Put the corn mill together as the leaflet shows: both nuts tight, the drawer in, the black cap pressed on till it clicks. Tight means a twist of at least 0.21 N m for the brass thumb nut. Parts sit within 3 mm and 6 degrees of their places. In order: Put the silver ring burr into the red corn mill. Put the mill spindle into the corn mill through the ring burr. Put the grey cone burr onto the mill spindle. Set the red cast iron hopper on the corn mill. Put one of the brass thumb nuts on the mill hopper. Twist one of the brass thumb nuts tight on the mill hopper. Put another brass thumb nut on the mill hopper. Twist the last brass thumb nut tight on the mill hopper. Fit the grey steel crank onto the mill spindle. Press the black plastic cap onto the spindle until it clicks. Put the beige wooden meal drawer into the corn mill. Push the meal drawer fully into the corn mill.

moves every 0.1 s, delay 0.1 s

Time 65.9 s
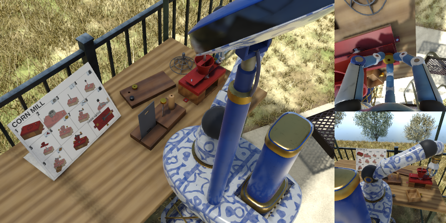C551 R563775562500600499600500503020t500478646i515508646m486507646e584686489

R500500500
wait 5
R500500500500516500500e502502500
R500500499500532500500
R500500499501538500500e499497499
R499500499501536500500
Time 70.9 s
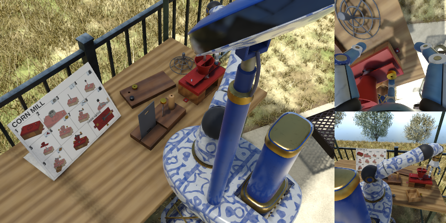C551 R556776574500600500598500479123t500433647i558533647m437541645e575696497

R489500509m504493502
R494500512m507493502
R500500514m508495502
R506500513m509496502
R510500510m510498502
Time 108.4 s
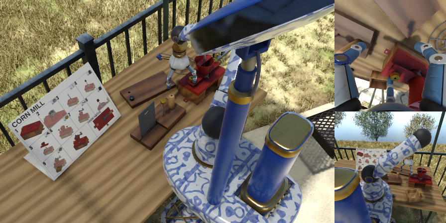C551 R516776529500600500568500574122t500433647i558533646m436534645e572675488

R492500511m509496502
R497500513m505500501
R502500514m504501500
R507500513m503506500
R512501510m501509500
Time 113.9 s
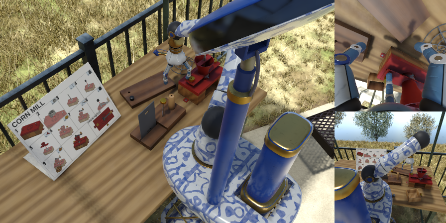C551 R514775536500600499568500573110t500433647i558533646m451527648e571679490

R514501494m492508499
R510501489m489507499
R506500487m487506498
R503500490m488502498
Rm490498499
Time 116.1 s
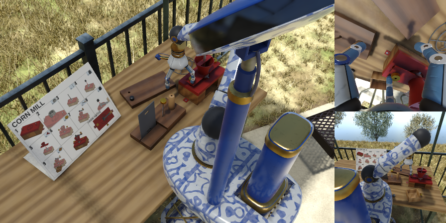C551 R514776529500600500568500573118t500433647i558533646m440530646e572675488

R493500513
R499500514
R505501514m503504500
R509501511m500505500
R513500507m497507500
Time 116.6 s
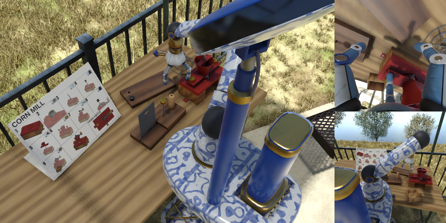C551 R514776536500600499568500573111t500433647i558533646m451527648e571679490

R514500501m494508499
R514500496m491507499
R511500491m488506498
R507500487m488505498
R502500485m488501498
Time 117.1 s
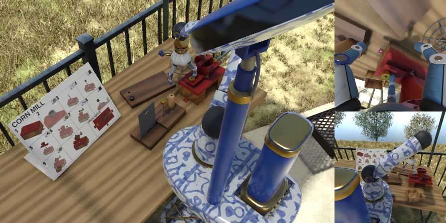C551 R520776534500600500567500574118t500433647i558533646m445540647e575677487

R496500485m491497499
R492499489m497497499
R488499494m500496500
R487500499m503496501
R486500504m506495502
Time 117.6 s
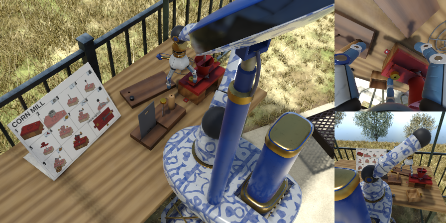C551 R516776529500600500568500574124t500433647i558533646m433537644e573675487

R489500509m510495502
R493500513m513496503
R499500515m514496503
R503500516m518501503
R503500517m520506503
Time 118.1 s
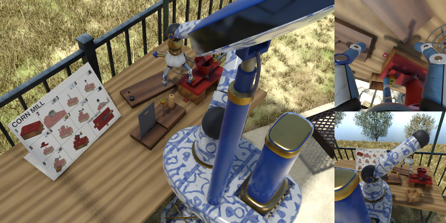C551 R513775534500600499569501572122t500433647i558533646m430521644e570678490

R498500518m523511504
R495500517m525516504
Rm522521503
Rm499506499
Rm491500499
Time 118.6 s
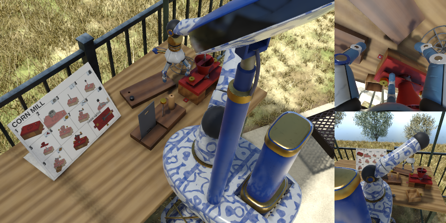C551 R513776539500600499568500573112t500433647i558533646m453535648e569680492

Rm489498499
Rt500506499i495497500m502494499
R502500499t500512500i490494501m508493500
R513500499t500513500i489494500m510494500
R531500499t500509500i489494500m510494500
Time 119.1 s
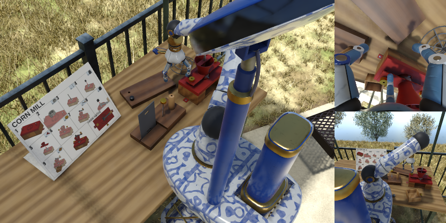C551 R515776539500600500568500574097t500443647i550529647m452528647e570680491

R538500491i490494500m510494500e528494485
R532500476t500503500i490494500m510494500e527489480
R521500474500498499500t500505500i490494500m510494500
R512499484501494498500t500507500i490494500m499500500
R508499495503489497500t500511500i490494500m497502500
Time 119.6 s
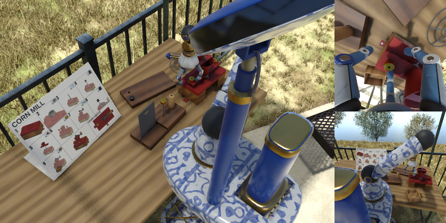C551 R529776530501600501565498576070t500452647i535520647m465520647e581674482

R506500498505484496500t500512500i490494500
R505499498505481496500t500512500i491495500
R505499498503479498500t500512500i495497500
R505500499502480499500t500503500i498499500m502498500
R504500499500483500500t500508497i488493495m515491497
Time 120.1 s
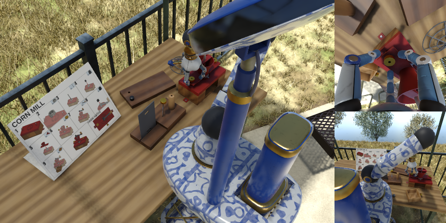C551 R532775529504599509538490592054t500468647i524514647m461523647e583672480

R502500500500489500500t500502500i499499500m502499500
R501500500500495500500t500504500m503498500
Rm504498501
Rt500502501m510494501
Rt500504499i494497498m506497499
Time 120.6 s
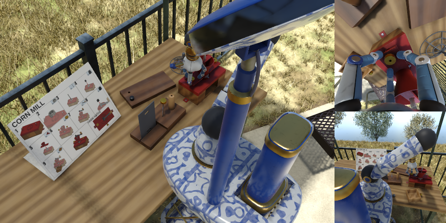C551 R532776529503599510525489596042t500473646i523513647m471516647e585673479

Rt500518493i478488489m520489491
R500499500t500499500i501501500m503498500
Rt500495502
Rt500492503i509505503m495503504
Rt500497501
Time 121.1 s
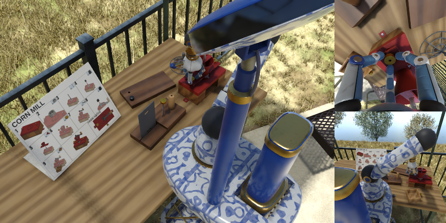C551 R533775529503599510525490596033t500475646i521512646m478512646e585673479

Ri501501500
hold
Ri499499500
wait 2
R500501500t500505500i496497500m506497500
Rt500511500i491495500m510494500
R500501499t500504499i495497498m506497498
Rt500513495i483491492m516491491
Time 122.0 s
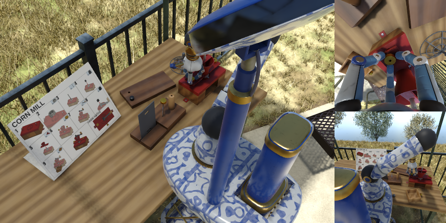C551 R532776529503599510525490596025t500479647i517510647m483510647e585673479

Rt500510495i488493493m513492492
Rt500510496i486492494m514492493
Rt500510496i486492493m515491493
R500499500500502500500t500511495i485492492m516491492
R500499500500508500500t500512495i484492492m517490491
R500499500500515500500i483491491m518490490
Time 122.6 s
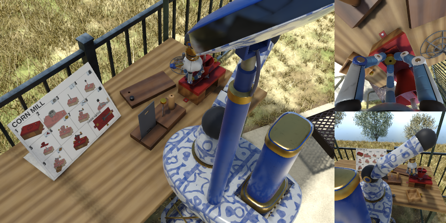C551 R532776529503599510528490596021t500481646i516508646m484510646e585673479

R500499500500518500500t500513494i481491490m518489489
R500499500500519500500t500514493i479492488m518487488
R500499500500519500500t500515493i477493488m518485488
R499499500501519500500i475494487m518484487
R500499500501519500500t500516492i474495486m519483486
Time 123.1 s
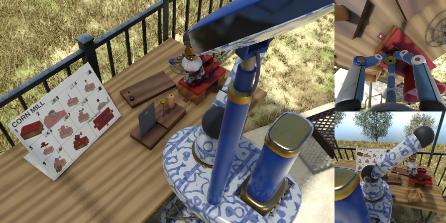C551 R532776529506599508560490579020t500482645i518505645m486512646e580671480

R500499500500519500500i473495485m520482485
R500499500500519500500t500517491i472495485m520480484
R500499500500518500500t500518491i471495484
R500499500500514500500t500518490i469495483m521478482
R500499500500509500500t500519490i468495482m522477481
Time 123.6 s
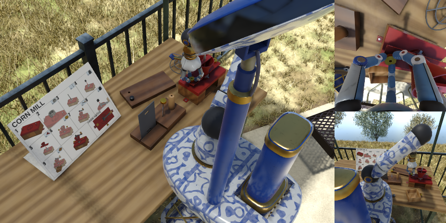C551 R532776529508600506581490558020t500483645i518505645m487513646e578669480

R500499500500507499500t500520489i467496481m522475480
R501499500500507499500i466496480m523475479
R501499500501507500500t500521488i465496479m524474478
R501499500501507500500t501522487i464496478m525473477
R501499500500507500500m525472476
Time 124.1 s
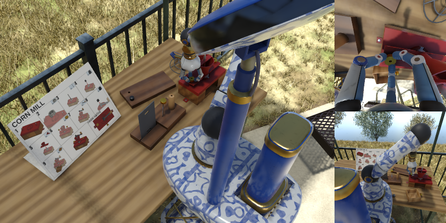C551 R532776529509599505587490547020t500483645i517505645m487513646e576669481

R501499500500508500500t501523486i463496476m526471474
R500500500500499500500t501524486i462496475m527470473
Rt501524486i461496475m528470472
Rt501525485i461495474m529469471
Rt501525484i460495473m530469469
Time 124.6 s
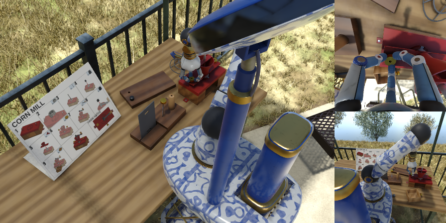C551 R532776529509599505588490547019t500483645i516505645m486512646e576669481

Rt501526484i459495472m530468468
Rt501518490i470496483m524477480
R501499500t500504498i492499497m506494497
R501498500500499500500t500499500i501500500m499500500
R501497500499496501500t500499500i501501500m499500500
R500495500498492502500t500499500i501502500m498501500
R500493500497485504500t500499500m498501500
R501490500497481505500t500493500i505505500m492503500
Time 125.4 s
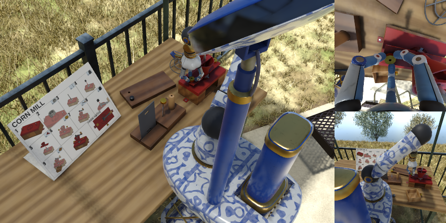C551 R532774529505600503581494559025t500480645i519506645m484514646e579670480

R501483499497483504500t500490501i507507501m490503500
R500474496497489503500i507507501m492502500
R499463491498499502500i504505501m495500500
R500457486500507501500t500498500
R499456482500511500500i501502500
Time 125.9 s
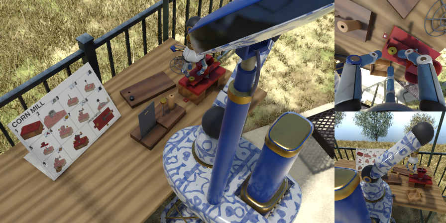C551 R532758526500600501573499568044t500470646i526514646m474516647e583664471

R499462483499511500500t500499500
R499475488499508500500e499488483
R500489493499505500500
R501497497499503500500
hold
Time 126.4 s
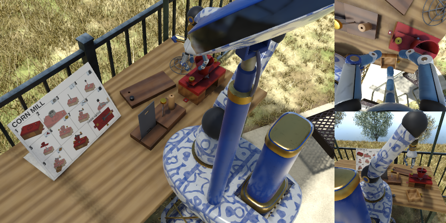C551 R532747520500600500581500559046t500469646i527515646m473515647e582657462

hold
hold
B495502500
B483506501
B469510501
B459513501
